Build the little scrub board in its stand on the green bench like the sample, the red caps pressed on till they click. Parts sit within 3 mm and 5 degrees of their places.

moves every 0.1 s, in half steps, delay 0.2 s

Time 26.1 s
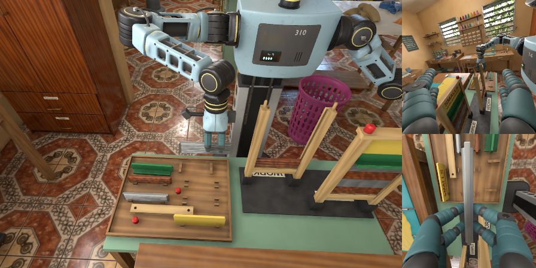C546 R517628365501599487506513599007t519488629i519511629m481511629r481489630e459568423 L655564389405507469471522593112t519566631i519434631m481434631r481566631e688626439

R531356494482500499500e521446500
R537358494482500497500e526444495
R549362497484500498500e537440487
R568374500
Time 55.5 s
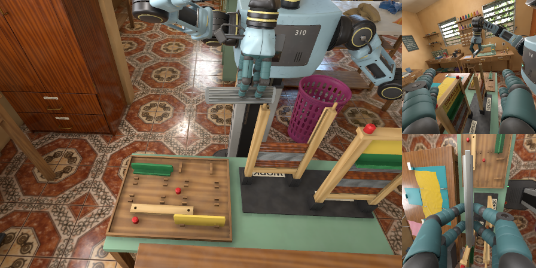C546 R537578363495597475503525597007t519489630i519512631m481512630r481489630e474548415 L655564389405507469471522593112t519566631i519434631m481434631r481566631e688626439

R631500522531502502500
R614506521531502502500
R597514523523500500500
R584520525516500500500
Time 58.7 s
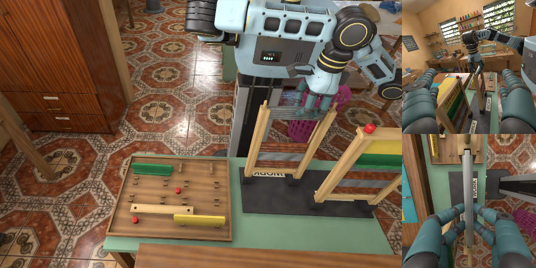C546 R576604371493600502505498600007t518489630i519511630m481512630r481489630e508550396 L655564389405507469471522593112t519566631i519434631m481434631r481566631e688626439

R497604503
R497578503
R497552503t500518491i500469480m500470481r500530481
R497530503t500506498i500488495m500489495r500511495
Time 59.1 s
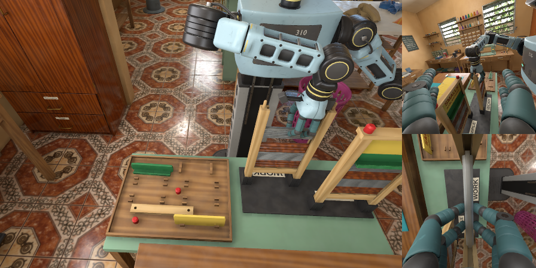C546 R576622371493600502505498600007t518489630i519511630m481512630r481489630e507556393 L655564389405507469471522593112t519566631i519434631m481434631r481566631e688626439

Rt500499500i500501500m500501500r500499500
R495504503t500497500i500503500m500503500r500497500
Rt500496500i500504500m500504500r500496500
hold
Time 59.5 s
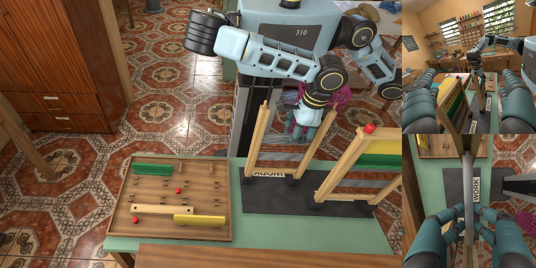C546 R576627372493600502505498600011t518487630i519513631m481514630r481487631e508559392 L655564389405507469471522593112t519566631i519434631m481434631r481566631e688626439

Ri500503500r500497500
Rt500498500i500503500m500502500r500497500
Rr500497500
Rt500498500i500502500m500502500
Rt500498500
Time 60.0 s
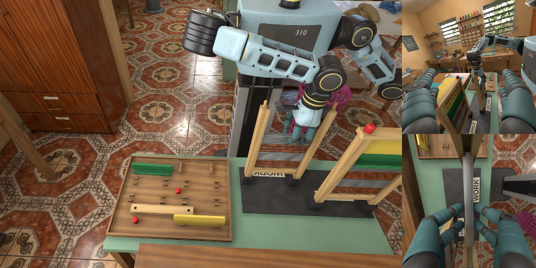C546 R576628372493600502505498600018t518483630i519517631m481517630r481483631e507559392 L655564389405507469471522593112t519566631i519434631m481434631r481566631e688626439

Rt500499501m500501501
hold
Rr500499500
hold
R499486502
R499460502
R498426501
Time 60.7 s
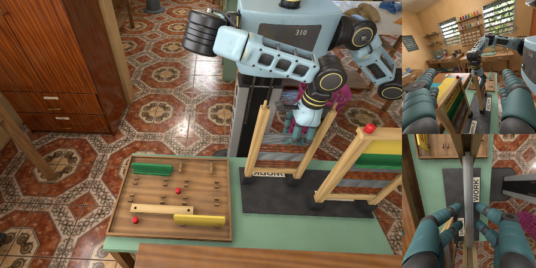C546 R576628372493600502505498600022t518481631i519519631m481519631r481480631e507559392 L655564389405507469471522593112t519566631i519434631m481434631r481566631e688626439

R497392503
R497370503
R497358503
R495354503
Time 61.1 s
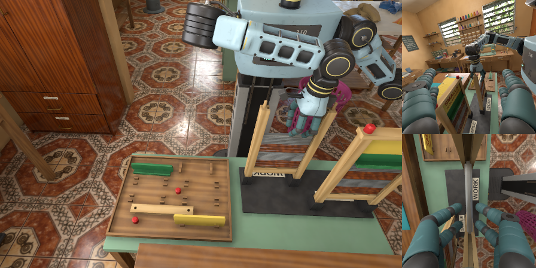C546 R576616371493600502505499600022t518481631i519519631m481519631r481480631e507556394 L655564389405507469471522593112t519566631i519434631m481434631r481566631e688626439

R489354503
R463372498498500501500t500498500i500502500m500502500r500499500
R425406492489498503500
R390444484481498503500
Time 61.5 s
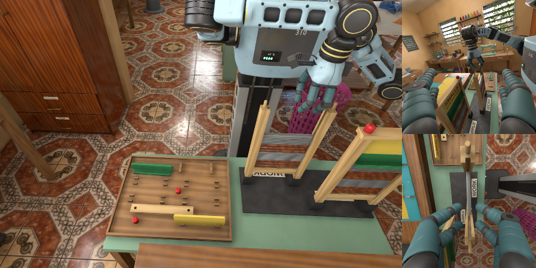C546 R575593371493600502505499600023t518481631i519519631m481519631r481480631e508548398 L655564389405507469471522593112t519566631i519434631m481434631r481566631e688626439

R365474479474498505500e392492545
R355492478472498505500
R353502478469498506500
R353512482471498507500
